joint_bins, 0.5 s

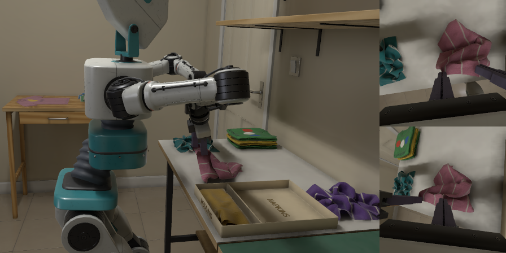R joints 106 38 -109 136 -112 49 -68, 356 -6 97, 26 47 -84, -1 -87 -49, 2. L joints 102 36 -98 122 98 -83 85, 349 108 91, 0 -1 -100, -1 -100 1, 2. Torso joints 303. Base. Camera -30 -1318 513, 23 94 -23, 97 -23 5

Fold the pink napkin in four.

105 87 125 110 91 134 165 0 118 161 112 144 106 137 112 0 128 128 128 128
